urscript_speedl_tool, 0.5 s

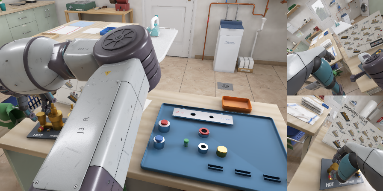R -399 474 662, 1 100 0, 52 0 86, 28, tips 21 35 152, 34 84 154, 9 83 154. L -563 233 646, 0 100 0, -22 0 -98, 119, tips 21 14 152, 30 -130 154, 6 -130 154. Camera 547, 0 51 86, 100 1 0

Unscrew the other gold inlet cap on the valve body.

speedl(in_tool([-0.001, 0.001, 0.010, 0.00, 0.00, 0.00]), a=5) # right
rq_move(193) # right
set_thumb([0.001, 0.004, 0.000]) # right
set_index([0.000, -0.006, 0.002]) # right
set_middle([0.000, -0.006, -0.001]) # right
speedl(in_tool([0.000, 0.000, 0.000, 0.00, 0.00, 0.00]), a=5) # left
rq_move(0) # left
set_thumb([0.000, 0.000, 0.000]) # left
set_index([0.000, 0.000, 0.000]) # left
set_middle([0.000, 0.000, 0.000]) # left
